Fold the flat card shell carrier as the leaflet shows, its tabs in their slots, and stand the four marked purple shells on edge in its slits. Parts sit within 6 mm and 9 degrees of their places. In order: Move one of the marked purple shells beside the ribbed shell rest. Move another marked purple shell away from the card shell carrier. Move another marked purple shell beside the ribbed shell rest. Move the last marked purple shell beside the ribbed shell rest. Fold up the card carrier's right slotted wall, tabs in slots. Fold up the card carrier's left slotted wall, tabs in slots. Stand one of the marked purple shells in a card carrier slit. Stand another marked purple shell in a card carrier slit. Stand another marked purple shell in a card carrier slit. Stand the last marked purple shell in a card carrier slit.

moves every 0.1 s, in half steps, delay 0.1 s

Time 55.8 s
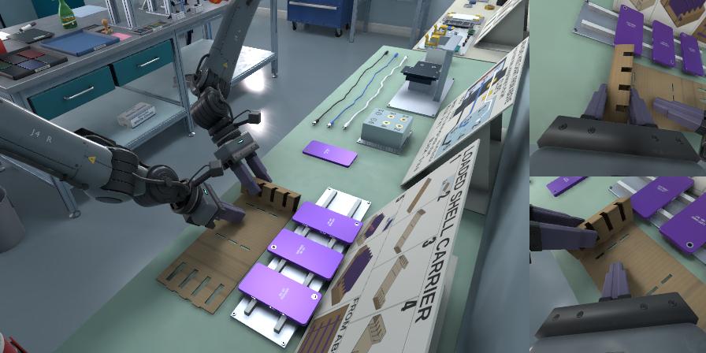C539 R477642397565569532545499411000e392536345 L489639415553569452447483417039e487542498

hold
hold
hold
L485504484499502501500
L486498485500502500500
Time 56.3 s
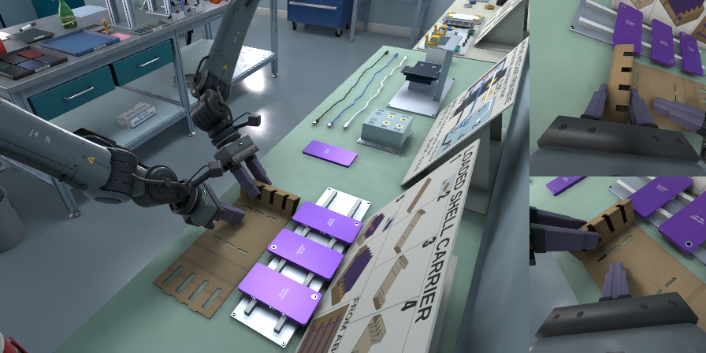C539 R477642396565569532545499411000e392536345 L489640414553569451446482417039e486542497

L486494485
L489496488
L490496490
L490496490
L490498490
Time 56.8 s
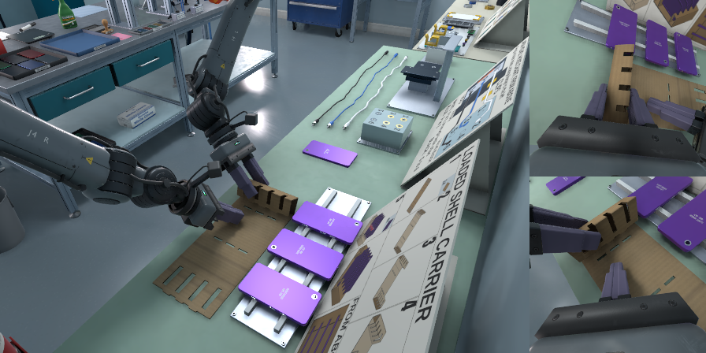C539 R476642396565569532545499411000e392536345 L487637411553569451446483418039e487542496

L490498490499500501515
L492498491494500505508
L490496493487500509516
L493492495483500511500
L492486494480502513523
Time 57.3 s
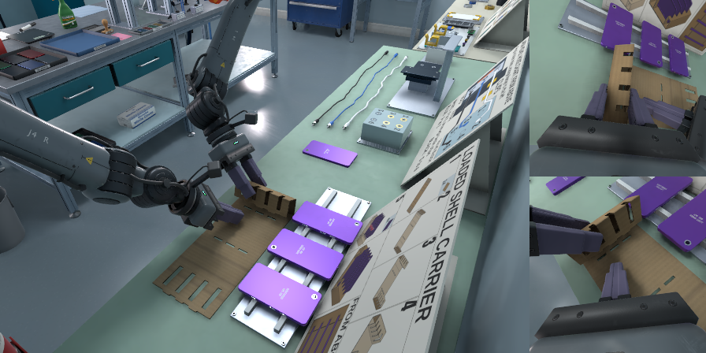C539 R476642396565569532545499411000e392536345 L486636410550568447447475419039e487542497

L494484497475502517500e518488522
L499482501470500520512e517488528
L501482504465500521500
L503482506464500523493
L504488507471500519500
